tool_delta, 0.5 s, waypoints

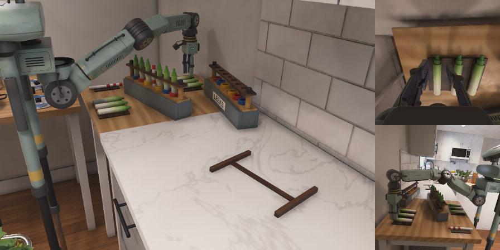R 12 456 1558, -1 100 0, 38 0 -93, 40. Base. Camera 512, 0 44 90, 100 -1 0

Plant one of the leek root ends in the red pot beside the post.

R501501504500500500500 B500500500
